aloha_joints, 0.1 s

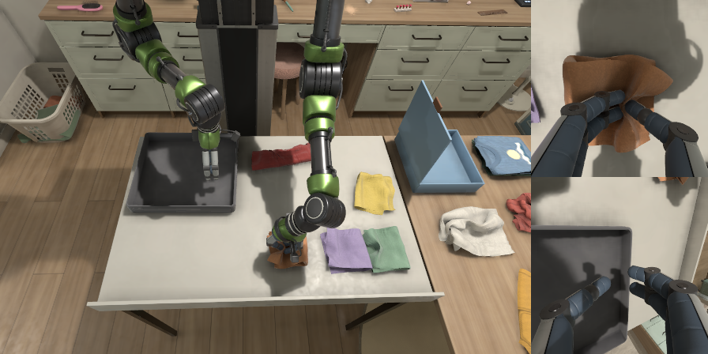R joints -37 -21 118 5 -109 34, 317 -79 127, 46 0 -89, 89 8 45, 21, tips 0 -20 145, 12 19 146, -12 19 146. L joints -2 11 67 41 -79 84, 514 133 25, 0 0 -100, 0 -100 0, 0, tips 0 15 143, 12 -2 145, -12 -1 145. Torso joints 777. Base. Camera 828 35 868, -55 5 -83, 4 100 3
[-0.041, 0.184, 1.176, 0.711, -1.383, 1.460, 0.00, 0.000, 0.015, 0.143, 0.012, -0.002, 0.145, -0.012, -0.001, 0.145, -0.644, -0.365, 2.055, 0.096, -1.899, 0.601, 0.17, 0.000, -0.020, 0.145, 0.012, 0.019, 0.146, -0.012, 0.019, 0.146, 0.777, 0.000, 0.000, 0.000]

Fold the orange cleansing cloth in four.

[-0.037, 0.183, 1.178, 0.711, -1.386, 1.458, 0.27, 0.000, 0.029, 0.146, 0.012, -0.024, 0.147, -0.012, -0.022, 0.146, -0.644, -0.364, 2.055, 0.096, -1.899, 0.601, 0.17, 0.000, -0.019, 0.145, 0.012, 0.018, 0.146, -0.012, 0.019, 0.146, 0.777, 0.000, 0.000, 0.000]
